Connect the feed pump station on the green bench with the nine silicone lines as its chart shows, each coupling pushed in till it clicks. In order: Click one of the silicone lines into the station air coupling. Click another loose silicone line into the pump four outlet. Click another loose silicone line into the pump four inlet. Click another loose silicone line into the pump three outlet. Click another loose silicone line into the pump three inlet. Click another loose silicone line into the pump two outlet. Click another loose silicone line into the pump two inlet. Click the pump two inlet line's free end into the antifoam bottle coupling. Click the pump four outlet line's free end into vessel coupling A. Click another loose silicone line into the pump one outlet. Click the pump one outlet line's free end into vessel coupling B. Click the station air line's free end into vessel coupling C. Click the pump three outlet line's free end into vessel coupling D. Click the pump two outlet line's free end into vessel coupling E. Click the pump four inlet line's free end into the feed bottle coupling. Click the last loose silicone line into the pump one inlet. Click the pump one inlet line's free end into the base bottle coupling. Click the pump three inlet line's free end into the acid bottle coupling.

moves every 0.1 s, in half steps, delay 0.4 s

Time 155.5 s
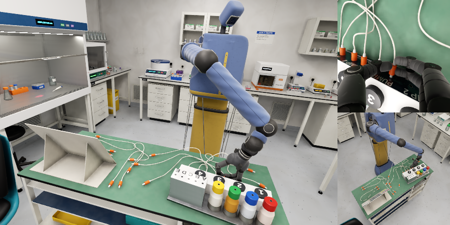C522 R582667440466593516591537481004t500485659i515511661m485513661e549522490

Rt500517489
hold
R500498500
R498498496
R495496492
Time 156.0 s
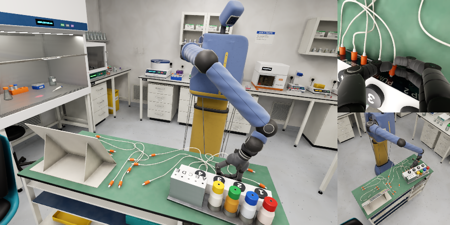C522 R581667440466593516591537480004t500485659i515511661m485513661e549522490

R495496490
R494498487
R494498484
R493498486
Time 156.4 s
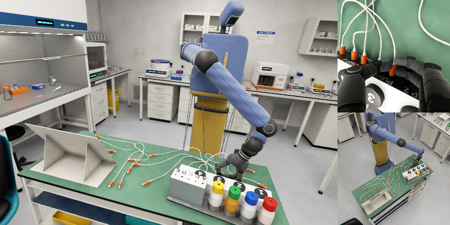C522 R581667439466593516591537480004t500485659i515511661m485513661e549522490

hold
hold
R495498492
R498498496
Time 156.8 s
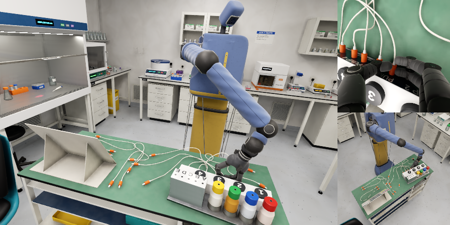C522 R581667438466593516591537481004t500485659i515511661m485513661e550523490

R498498499
hold
hold
R499498502
